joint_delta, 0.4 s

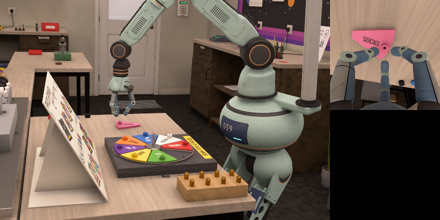R joints 35 39 99 7 37 -8, 408 -302 60, 0 0 -100, 84 -54 0, 28, tips 0 -22 146, 19 11 146, -19 11 146. Torso joints 283. Base. Camera 1178 1100 500, -56 -79 -26, -82 57 5

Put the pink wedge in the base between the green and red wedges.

R498529499504472497498t500502500i498499500m502499500 B500500500
